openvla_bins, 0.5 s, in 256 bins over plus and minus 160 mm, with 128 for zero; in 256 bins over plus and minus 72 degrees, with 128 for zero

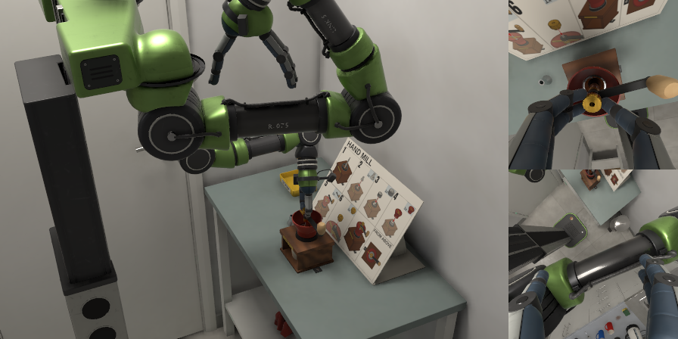R -3 -170 1156, 8 82 56, 98 3 -19, 126, tips 0 -75 146, 12 74 147, -12 74 147. L 162 122 1912, 4 81 59, 2 59 -81, 19, tips 0 19 146, 12 -17 146, -12 -18 146. Base. Camera 2103, -4 -84 -54

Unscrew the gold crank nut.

128 128 128 128 128 128 255 128 128 128 128 128 128 128 128 128 129 128 128 124 41 73 5 128 121 125 128 134 126 128 134 126 128 128 128
